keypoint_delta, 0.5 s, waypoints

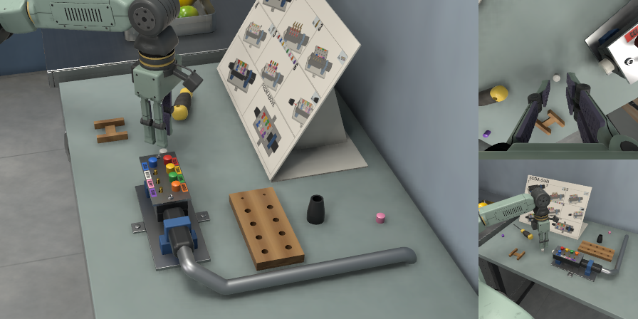R -143 845 1227, -1 100 0, -44 0 -90, 28. Camera 905, 0 60 80, 100 0 0

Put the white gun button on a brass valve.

R501535503502501501502501501
